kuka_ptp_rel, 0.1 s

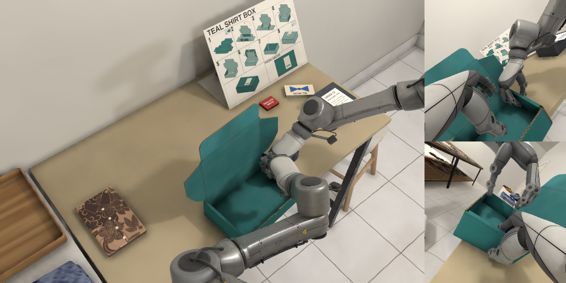R joints 64 51 -99 73 -20 40 76, 625 -145 31, -1 20 -98, 2 98 20, 6, tips 17 39 134, 25 60 134, 6 63 134, -11 65 131. L joints 61 28 -88 115 3 -80 94, 577 -80 127, 29 -11 -95, -91 28 -31, 71, tips 11 -6 135, 25 -92 136, 6 -94 135, -11 -91 132. Torso joints 760. Base. Camera 151 529 1148, 49 -41 -77, -64 -77 1

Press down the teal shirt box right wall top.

R: PTP_REL {A1 -0.03, A2 -0.07, A3 0.00, A4 -0.13, A5 0.03, A6 0.05, A7 -0.04}
R: GRIP(0.0)
R: SET_index({index_x 0.0, index_y -1.5, index_z -0.8})
R: SET_middle({middle_x 0.0, middle_y -0.9, middle_z -1.0})
L: PTP_REL {A1 -0.17, A2 -3.27, A3 0.27, A4 -1.42, A5 1.14, A6 -4.86, A7 1.95}
L: GRIP(71.7)
L: SET_thumb({thumb_x 1.3, thumb_y -4.0, thumb_z -0.1})
L: SET_index({index_x -0.6, index_y 3.1, index_z 0.0})
L: SET_middle({middle_x 0.0, middle_y 3.2, middle_z 0.0})
L: SET_ring({ring_x 0.0, ring_y 2.1, ring_z 0.0})
